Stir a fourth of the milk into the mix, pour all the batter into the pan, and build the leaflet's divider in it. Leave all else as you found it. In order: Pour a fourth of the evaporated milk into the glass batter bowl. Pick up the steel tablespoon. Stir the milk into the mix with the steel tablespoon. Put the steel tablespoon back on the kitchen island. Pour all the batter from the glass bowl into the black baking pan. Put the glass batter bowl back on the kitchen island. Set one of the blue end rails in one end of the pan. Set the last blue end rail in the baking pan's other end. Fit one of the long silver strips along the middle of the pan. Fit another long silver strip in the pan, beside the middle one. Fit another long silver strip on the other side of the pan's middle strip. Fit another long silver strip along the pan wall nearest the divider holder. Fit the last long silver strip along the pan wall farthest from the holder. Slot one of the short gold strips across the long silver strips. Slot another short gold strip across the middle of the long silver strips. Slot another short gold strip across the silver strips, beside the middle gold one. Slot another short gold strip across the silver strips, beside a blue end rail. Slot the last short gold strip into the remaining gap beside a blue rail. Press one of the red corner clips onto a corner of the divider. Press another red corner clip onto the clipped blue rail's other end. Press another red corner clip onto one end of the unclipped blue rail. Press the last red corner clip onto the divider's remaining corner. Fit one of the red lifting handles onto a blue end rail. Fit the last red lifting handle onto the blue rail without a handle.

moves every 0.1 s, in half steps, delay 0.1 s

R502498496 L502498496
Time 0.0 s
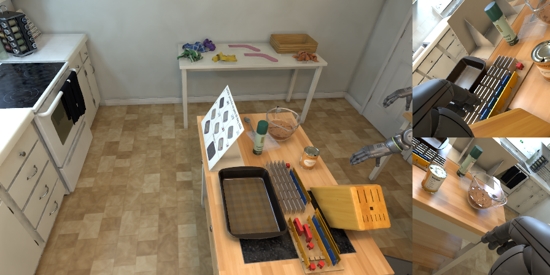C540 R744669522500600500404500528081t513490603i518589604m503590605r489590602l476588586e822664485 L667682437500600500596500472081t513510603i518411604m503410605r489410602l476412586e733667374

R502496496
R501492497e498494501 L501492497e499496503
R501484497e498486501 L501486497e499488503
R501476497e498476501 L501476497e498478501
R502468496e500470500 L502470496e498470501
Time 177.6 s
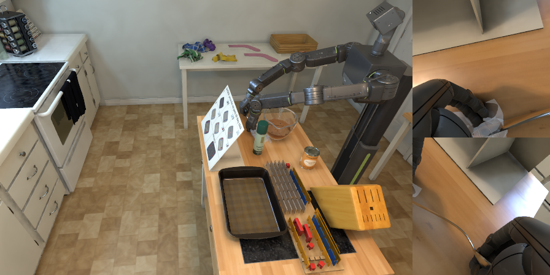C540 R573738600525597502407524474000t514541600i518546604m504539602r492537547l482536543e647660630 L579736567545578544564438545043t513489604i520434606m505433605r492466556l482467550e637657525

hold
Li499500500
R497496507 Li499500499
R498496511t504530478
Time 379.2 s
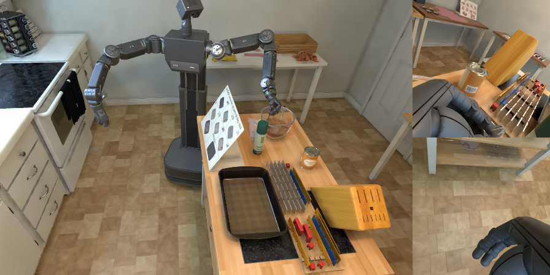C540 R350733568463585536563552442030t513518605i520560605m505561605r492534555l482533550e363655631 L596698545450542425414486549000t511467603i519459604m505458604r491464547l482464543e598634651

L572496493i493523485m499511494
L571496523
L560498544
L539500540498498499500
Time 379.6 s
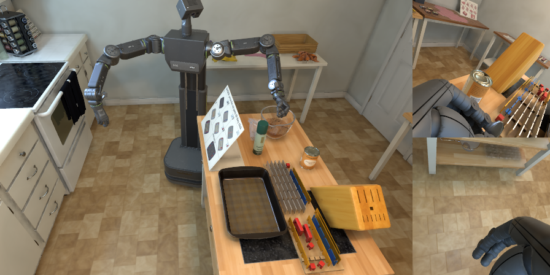C540 R350733568463585536563552442030t513518605i520560605m505561605r492534555l482533550e363655631 L607698542449542425414485549000t513467604i520458605m505459604r491464547l482464543e600641652

hold
hold
hold
hold
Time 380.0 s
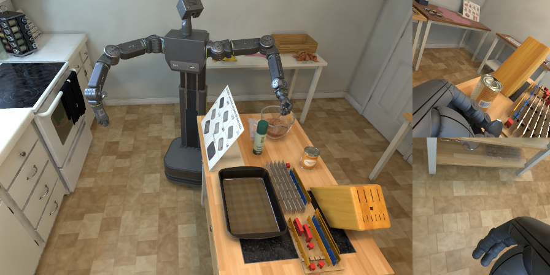C540 R350733569463585536563552442030t513518605i520560605m505561605r492534555l482533550e363655631 L612698547450542424414485549000t513467604i520458605m504459604r491464547l482464543e601644657

L500498504
hold
L498498518
L498498546499502497500
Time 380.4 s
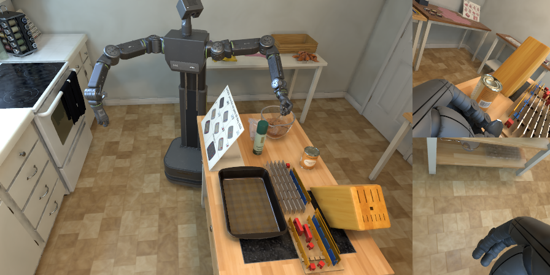C540 R350733568463585536563552442030t513518605i520560605m505561605r492534555l482533550e363655631 L612698547450542424414485549000t513467604i520458605m504459604r491464547l482464543e601644657

L488500565
L466498571
L445500555
L425504529
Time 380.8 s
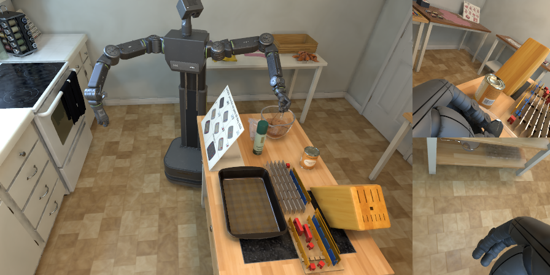C540 R350733568463585536563552442030t513518605i520560605m505561605r492534555l482533550e363655631 L611697556450542424414487549000t513467603i520458605m504458605r491464547l482464543e600642665

L422508497
L428510467t501467480m499513492
L448512444
L474510432
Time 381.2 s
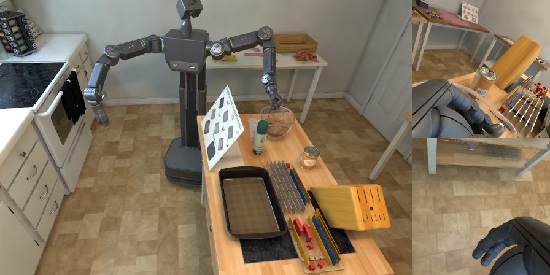C540 R350733569463585536563552442030t513518605i520560605m505561605r492534555l482533550e364655631 L598697557451542424414487549000t512467603i520459605m505457605r491464547l482464543e598633661

L504506429e501516434
L531502435
L553498453
L569496477
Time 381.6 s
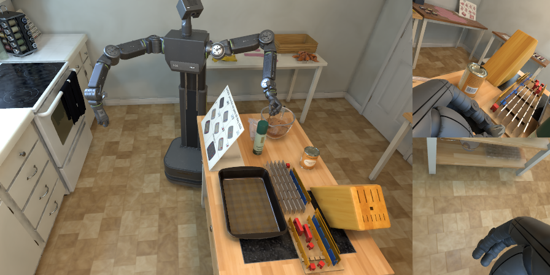C540 R350733568463585536563552442030t513518605i520560605m505561605r492534555l482533550e363655631 L597698545450543425414486550000t511467603i519459605m506458605r491464547l482464543e598634650

L574494506
L568498535
L551498558i493524484m498510494
L526500575
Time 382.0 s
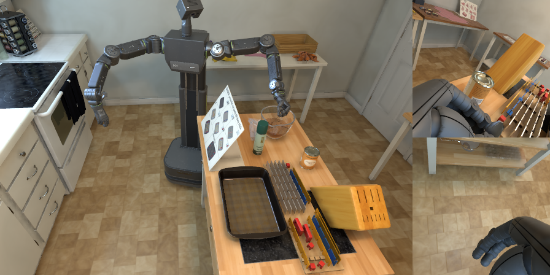C540 R350733568463585536563552442030t513518605i520560605m505561605r492534555l482533550e363655631 L609698544450542425414486550000t513467604i519458605m506459604r491464547l482464543e600641653

L497502578
L467502572
L444502552m499511492
L425506526
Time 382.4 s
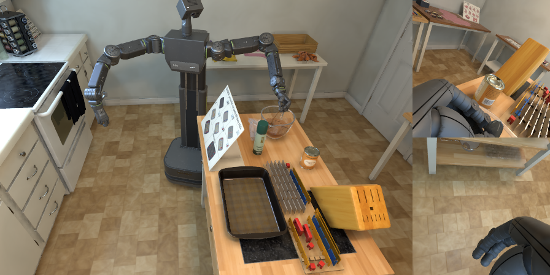C540 R350733569463585536563552442030t513518605i520560605m505561605r492534555l482533550e363655631 L611697556450542424414487549000t513467603i520458605m505458605r491464547l482464543e600641665

L422508497m499513492
L428512467
L447512446
L472512431
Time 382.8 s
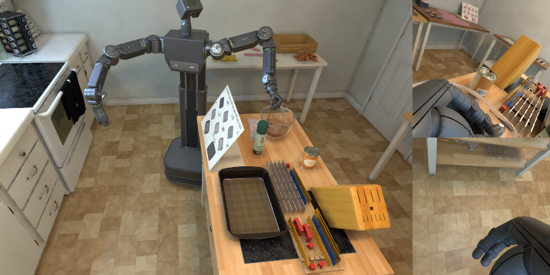C540 R350733569463585536563552442030t513518605i520560605m505561605r492534555l482533550e364655631 L598697557450542424414487549000t512467603i519459604m505457605r491464547l482464543e598632661

L503508427t504467480i493522486m499514491
L531504435
L553498453
L569496477
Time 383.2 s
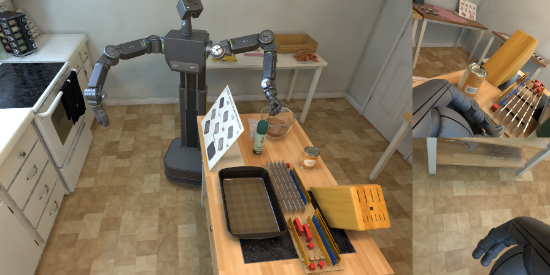C540 R350733568463585536563552442030t513518605i520560605m505561605r492534555l482533550e363655631 L597698545450543425414486550000t511467603i520459605m505458605r491464547l482464543e599635651

L574496506i493524484m499512493
L568496535
L551498558
L525500574
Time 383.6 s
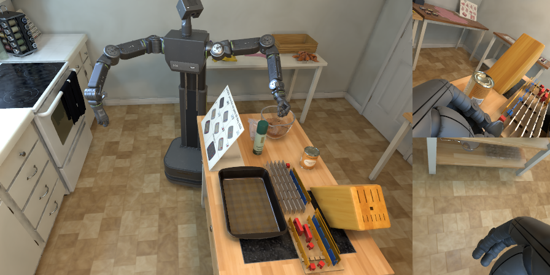C540 R350733568463585536563552442030t513518605i520560605m505561605r492534555l482533550e363655631 L609698544450543425414486550000t513467604i519458605m505459604r491464547l482464543e600642653

L495502577
L467500572
L444500552
L425504526
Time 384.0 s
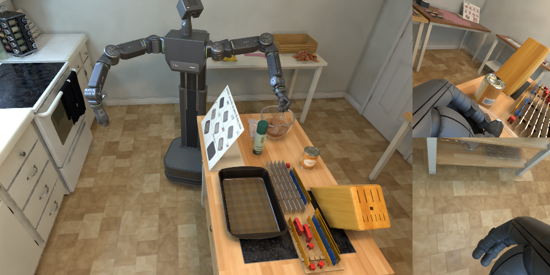C540 R350733569463585536563552442030t513518605i520560605m505561605r492534555l482533550e363655631 L611697556450542424414487549000t513467604i519458605m505458605r491464547l482464543e600642665

L422508497
L428510467
L448512444t502467480m498514491
L473510429
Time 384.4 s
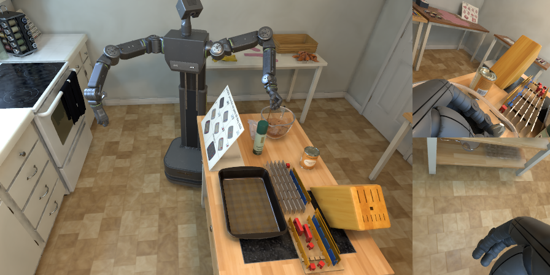C540 R350733569463585536563552442030t513518605i520560605m505561605r492534555l482533550e364655631 L598697557450542424414487549000t512467603i519459604m506457605r491464547l482464543e598632661

L503506427
L529502434e504526448
L553498453
L568496478
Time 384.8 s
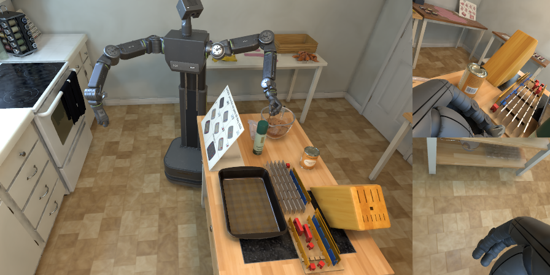C540 R350733568463585536563552442030t513518605i520560605m505561605r492534555l482533550e363655631 L597698545450543425414486550000t511467603i519459605m505458605r491464547l482464543e599635651

L574496506m499512493
L568498535
L551498558t503466479m499510493
L525500574
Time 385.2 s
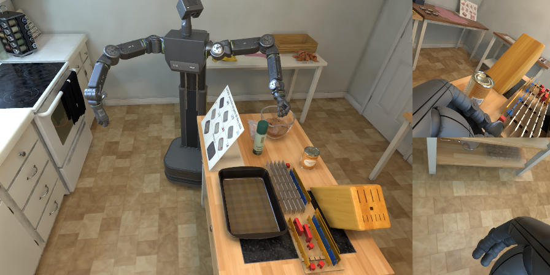C540 R350733568463585536563552442030t513518605i520560605m505561605r492534555l482533550e363655631 L609698544450543425414486550000t513467604i519458605m504460604r491464547l482464543e600641653

L497500578
L467500572
L444500552
L425504526
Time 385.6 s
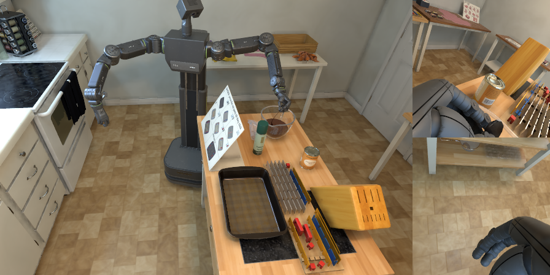C540 R350733569463585536563552442030t513518605i520560605m505561605r492534555l482533550e363655631 L611697556450542424414487549000t513467603i519458605m505458605r491464547l482464543e600641665

L422508497t501467480m499513492
L428510467
L446512457
L468510468
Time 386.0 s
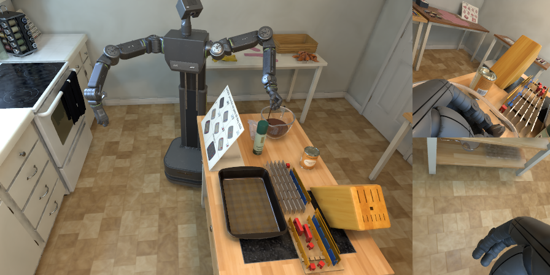C540 R350733569463585536563552442030t513518605i520560605m505561605r492534555l482533550e363655631 L598697557450542424414487549000t512467603i519459604m505457605r491464547l482464543e598632661

L487508487502500501500
L496504500
hold
hold
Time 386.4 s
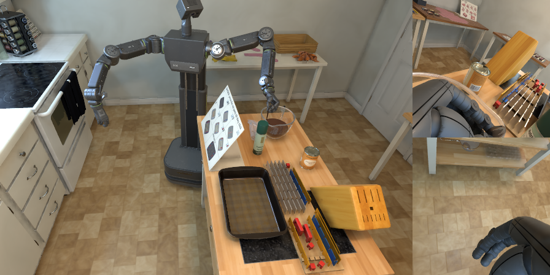C540 R350733568463585536563552442030t513518605i520560605m505561605r492534555l482533550e363655631 L594698553450543424414487549000t511467603i519459604m505457605r491464547l482464543e598631656

hold
hold
hold
Lt504467480i493522485m499514491
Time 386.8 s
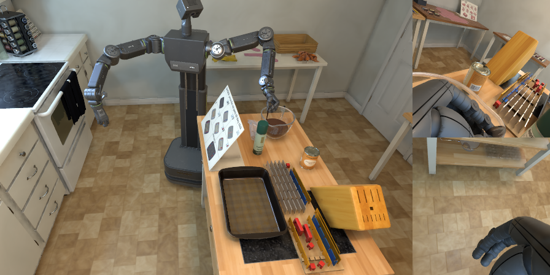C540 R350733568463585536563552442030t513518605i520560605m505561605r492534555l482533550e363655631 L594698553450543425414486549000t511467603i519459604m505457605r491464547l482464543e598631656

hold
hold
hold
hold
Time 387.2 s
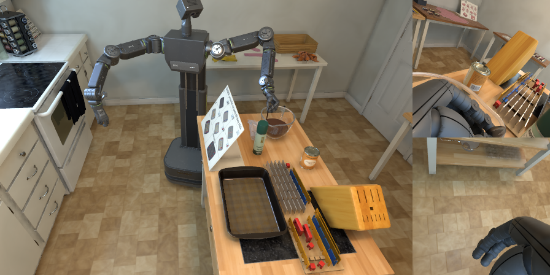C540 R350733568463585536563552442030t513518605i520560605m505561605r492534555l482533550e363655631 L594698553450543425414486549000t511467603i520460604m505457605r491464547l482464543e598631656

L502504471
L510506443499500502500
L527506430
L547504440
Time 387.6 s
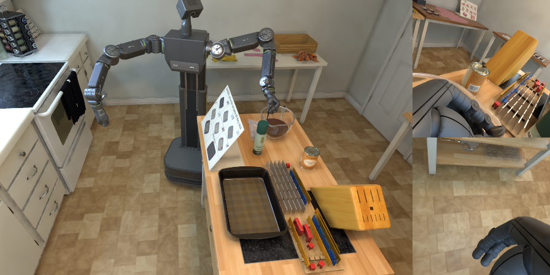C540 R350733569463585536563552442030t513518605i520560605m505561605r492534555l482533550e363655631 L595698549450543425414486549000t511467603i520459604m505458604r491464547l482464543e598633653

L564500465t505466480
L574498494
L571496525
L558498550t504465479m499511493
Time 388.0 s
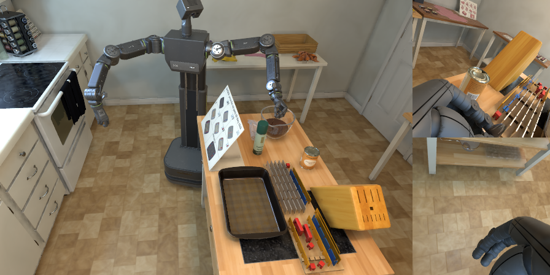C540 R350733568463585536563552442030t513518605i520560605m505561605r492534555l482533550e363655631 L605699541449542425414486549000t513468604i520459604m505459604r491464547l482464543e600640650

L535502569
L508504578
L477506575
L452508562
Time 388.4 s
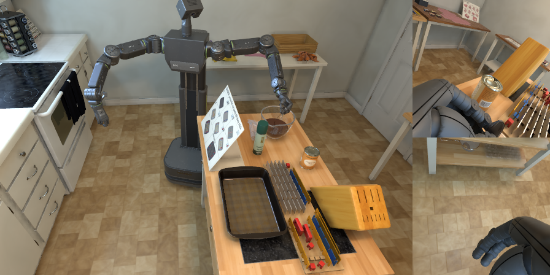C540 R350733569463585536563552442030t513518605i520560605m505561605r492534555l482533550e363655631 L612697551450541424414486549000t515468604i520459605m505459604r491464547l482464543e601644661

L433510536
L424510509
L427512478
L440512453t502466479i493521487m498514492
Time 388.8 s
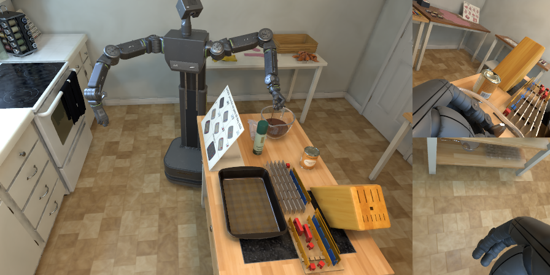C540 R350733569463586536563552442030t513518605i520560605m505561605r492534555l482533550e364655631 L602697559450541424414487549000t514468604i520460604m505457605r491464547l482464543e599635664

L465510436
L489506427502500501500
L519502432e501522444
L545500443e504530460
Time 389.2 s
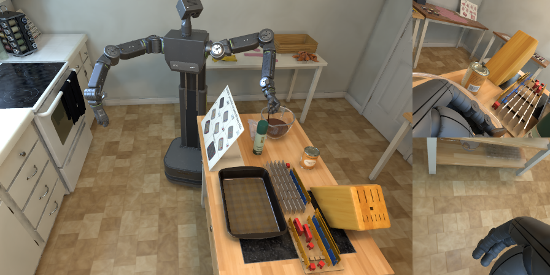C540 R350733568463585536563552442030t513518605i520560605m505561605r492534555l482533550e363655631 L595699549450542424414486549000t512468604i519460604m506458604r491464547l482464543e598634653

L564498469
L574498494
L571498525
L559500549
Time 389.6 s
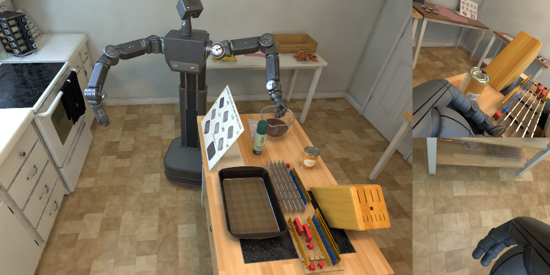C540 R350733568463585536563552442030t513518605i520560605m505561605r492534555l482533550e363655631 L604698541450542425414485549000t512468604i519459605m506459604r491464547l482464543e600639650

L535502569
L510504579t503465478i493522485m498511493
L477506575
L452504562
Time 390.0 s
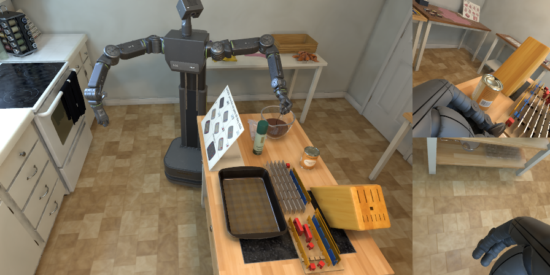C540 R350733569463585536563552442030t513518605i520560605m505561605r492534555l482533550e363655631 L612698551450542424414486549000t513468604i520459605m506459604r491464547l482464543e601643660

L432502538
L423500511
L426500480i494521486m498514491
L439500458
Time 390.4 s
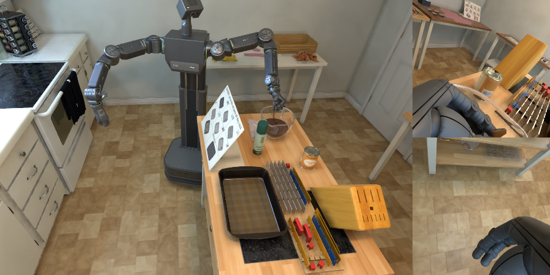C540 R350733568463585536563552442030t513518605i520560605m505561605r492534555l482533550e363655631 L603699558450542424414486549000t511467604i519461604m506457605r491464547l482464543e599634663

L467500439
L496500434t508466479i494519487m498516490
L528498444
L546498463
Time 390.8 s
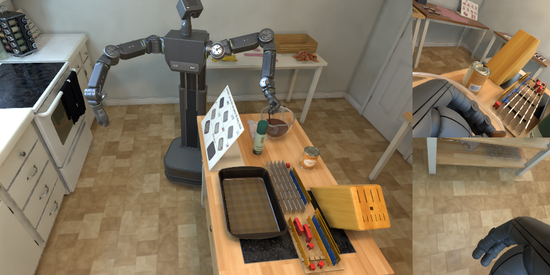C540 R350733568463585536563552442030t513518605i520560605m505561605r492534555l482533550e363655631 L596699549450543425414486549000t510467603i519461604m505457605r491464547l482464543e598633653

L553498486
L551500508
L538498526
L526496535
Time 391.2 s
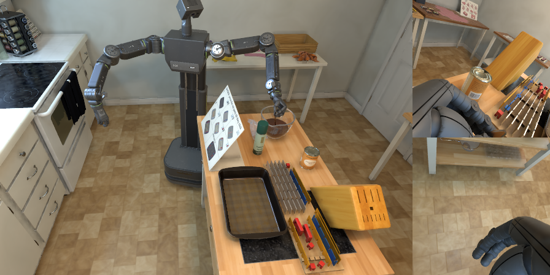C540 R350733568463585536563552442030t513518605i520560605m505561605r492534555l482533550e363655631 L604699544450542425414485549000t511467604i519461604m506457605r491464547l482464543e600638652

L510480530
L498462518
L492446509t508465478i494519488m498516490
L487438506
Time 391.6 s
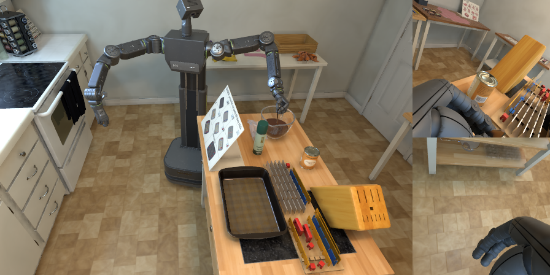C540 R350733568463585536563552442030t513518605i520560605m505561605r492534555l482533550e363655631 L607696549450542424414486549000t510467604i519461604m506457605r491464547l482464543e599637657

L489432507
L487430506
L490428505
L491426504
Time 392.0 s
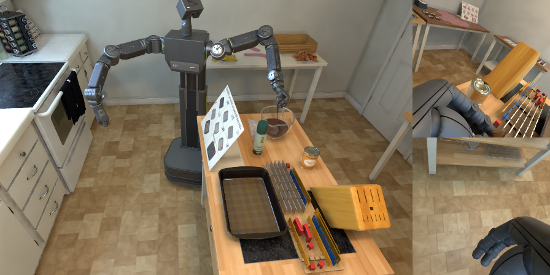C540 R350733568463585536563552442030t513518605i520560605m505561605r492534555l482533550e363655631 L605685550450542424414486549000t511467604i519461604m505457605r491464547l482464543e597628659

L493426503
L493430503
L495450504
hold
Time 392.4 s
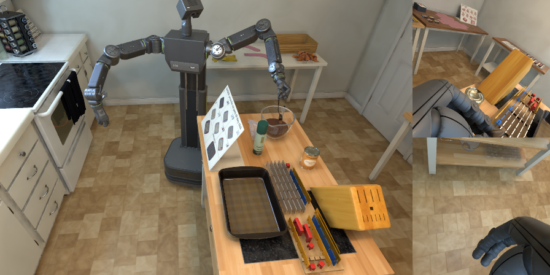C540 R350733568463585536563552442030t513518605i520560605m505561605r492534555l482533550e363655631 L604673550450542424414485549000t511467604i519461604m505457605r491464547l482464543e593620661

Lt509465478m498517489
hold
hold
hold
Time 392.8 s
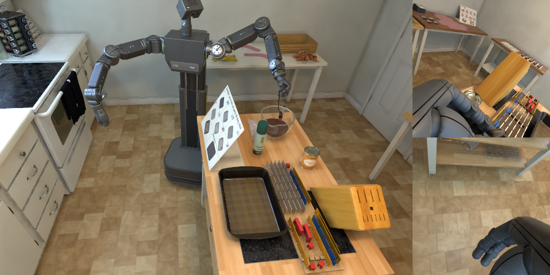C540 R350733568463585536563552442030t513518605i520560605m505561605r492534555l482533550e363655631 L603670550450542424414486549000t511467604i519461604m505457605r491464547l482464543e592618662

hold
hold
L500498504
hold
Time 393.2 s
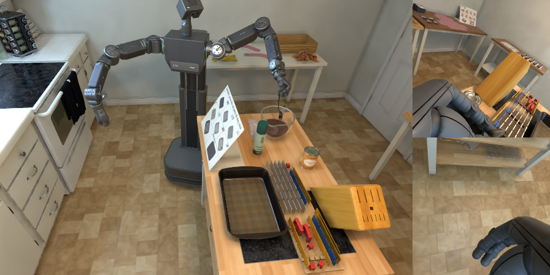C540 R350733568463585536563552442030t513518605i520560605m505561605r492534555l482533550e363655631 L603670550450542424414486549000t511467604i519461604m505457605r491464547l482464543e592619662

hold
hold
hold
hold
